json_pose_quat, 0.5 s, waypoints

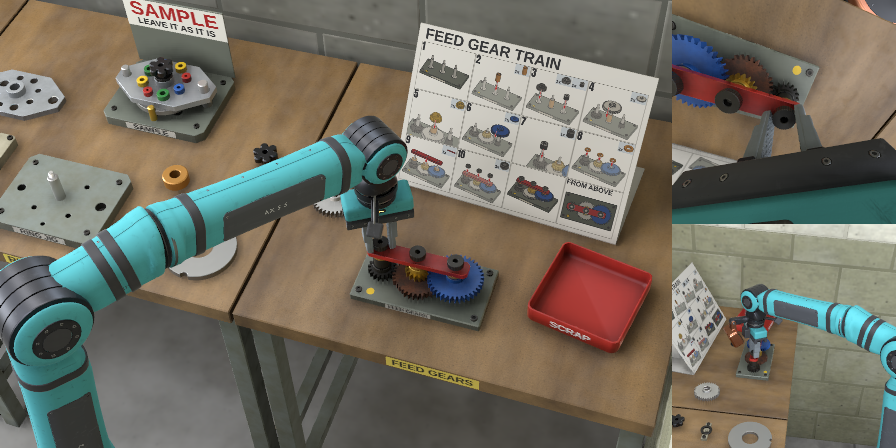R 558 -345 98, 0 0 -100, -52 85 0, 27. Camera -524 -809 1565, 57 29 -77, 36 -93 -8
{"arm": {"position": [0.558, -0.345, 0.098], "rotation": [0.002, 0.273, -0.962, 0.001], "gripper": 0.027}}

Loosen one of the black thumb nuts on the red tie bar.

{"arm": {"position": [0.558, -0.344, 0.099], "rotation": [-0.001, 0.779, -0.627, 0.000], "gripper": 0.022}}
